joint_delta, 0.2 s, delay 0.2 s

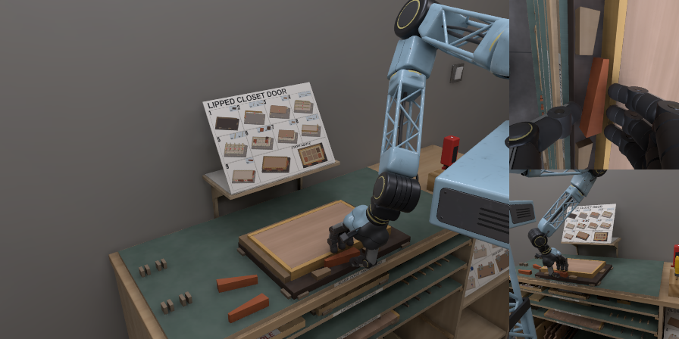R joints 42 79 29 142 16 -68 -38, 474 -54 928, 48 -13 -87, 84 -22 49, 31, tips 0 -28 176, 30 26 178, 0 26 178, -30 26 178. Torso joints 811. Base. Camera -25 807 1610, 64 -65 -40, -72 -69 -5

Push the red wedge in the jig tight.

R555474470505441530492513t500494500i500507500m500506500r500507500 B500500500
